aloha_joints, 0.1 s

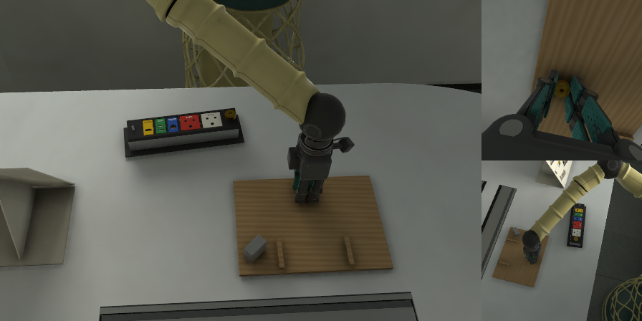R joints 114 26 49 84 117 64 -32, 860 -142 30, 1 0 -100, 97 -23 1, 22. Torso joints 779. Base. Camera 1429 -487 969, -58 20 -79, 29 96 2
[1.993, 0.451, 0.849, 1.467, 2.039, 1.123, -0.566, 0.20, 0.779, 0.000, 0.000, 0.000]

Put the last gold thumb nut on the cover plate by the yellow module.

[1.998, 0.453, 0.851, 1.467, 2.042, 1.129, -0.567, 0.11, 0.779, 0.000, 0.000, 0.000]
